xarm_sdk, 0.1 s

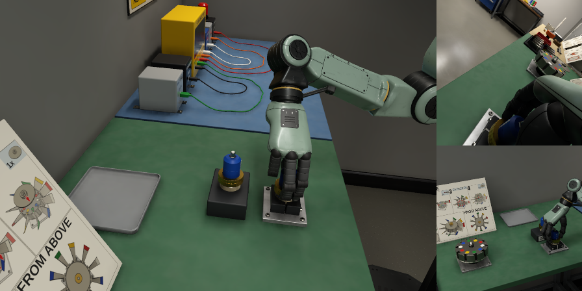R 416 284 64, 0 0 -100, -27 96 0, 46, tips 20 23 149, 31 88 150, 8 88 150, -13 51 67. Camera 385 929 517, 24 -83 -51, -95 -31 6
arm.set_servo_cartesian([415.9, 284.3, 64.1, 179.9, 0.0, -164.5])
arm.set_gripper_position(337)
arm.move_thumb(20.0, 22.8, 148.7)
arm.move_index(30.7, 87.7, 149.8)
arm.move_middle(8.2, 87.6, 149.8)
arm.move_ring(-13.3, 51.0, 67.1)

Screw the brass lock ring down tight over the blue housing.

arm.set_servo_cartesian([416.0, 284.5, 63.5, 179.9, 0.0, -166.7])
arm.set_gripper_position(229)
arm.move_thumb(20.5, 37.5, 145.9)
arm.move_index(29.7, 79.7, 148.6)
arm.move_middle(8.1, 80.6, 148.3)
arm.move_ring(-13.3, 51.0, 67.0)
